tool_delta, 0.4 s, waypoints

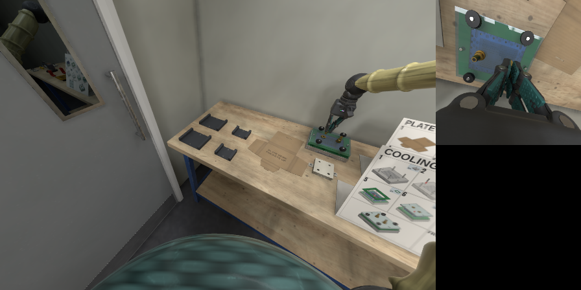R 597 476 622, 0 100 0, -85 0 53, 5. Base. Camera 597, 0 70 72, 100 0 0

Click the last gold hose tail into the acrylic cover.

R499500510500499500495 B500500500
